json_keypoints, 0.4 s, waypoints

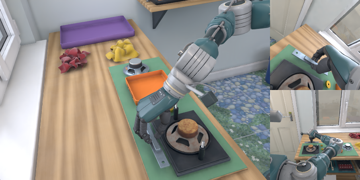R 702 -52 64, 6 1 -100, 99 12 7, 9, tips 15 35 124, 23 59 125, 6 59 125, -10 42 57, -21 41 51. Camera 778 348 521, -8 -80 -59, -98 16 -8
{"arm": {"points": [694.4, -53.5, 183.3, 687.7, -54.1, 62.6, 716.6, -50.4, 64.5], "thumb": [14.8, 34.7, 124.2], "index": [23.1, 58.9, 125.0], "middle": [6.1, 58.9, 124.6], "ring": [-9.8, 41.6, 56.8], "little": [-21.4, 40.8, 51.5]}}

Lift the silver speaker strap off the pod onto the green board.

{"arm": {"points": [718.4, -51.2, 149.3, 716.6, -51.6, 28.8, 736.4, -49.2, 30.2], "thumb": [17.1, 50.1, 118.5], "index": [21.7, 50.4, 122.1], "middle": [5.5, 51.6, 121.6], "ring": [-9.9, 42.5, 55.9], "little": [-21.3, 41.7, 50.6]}}
